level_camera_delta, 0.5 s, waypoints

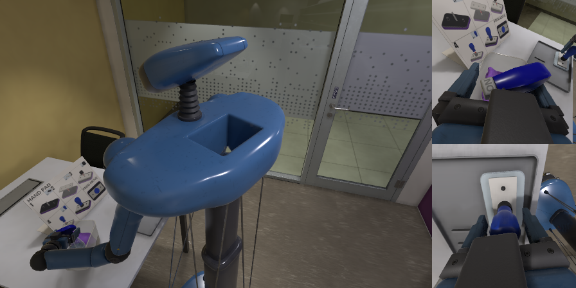R -366 1202 1152, 0 100 0, 99 0 -15, 70. L -719 1058 791, -11 41 91, 99 0 12, 94. Base. Camera 1281, 0 56 83, 100 0 0

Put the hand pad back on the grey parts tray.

R500443500 L500500500500500500500
